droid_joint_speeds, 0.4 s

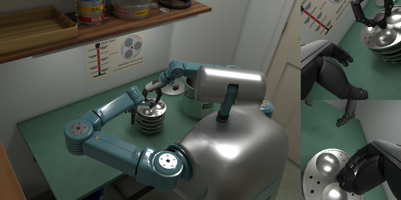R joints 93 37 -79 99 78 -62 12, 553 -82 182, 0 0 -100, 64 77 0, 28, tips 14 26 124, 22 69 125, 4 68 125. L joints 103 37 -90 117 60 -74 65, 510 79 192, 0 0 -100, -94 34 0, 70, tips 15 -5 124, 21 -89 126, 4 -89 125. Torso joints 249. Base. Camera -269 620 1042, 60 -51 -62, -61 -79 6

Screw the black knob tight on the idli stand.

[0.07, -0.37, -0.12, 0.25, -1.04, -1.11, 2.54, 0.87, 0.003, 0.002, 0.000, -0.001, 0.000, 0.000, 0.000, 0.000, 0.000, 0.00, 0.00, 0.00, 0.00, 0.00, 0.00, 0.00, 0.27, 0.000, 0.000, 0.000, 0.000, 0.000, 0.000, 0.000, 0.000, 0.000, 0.000, 0.000, 0.000, 0.000]
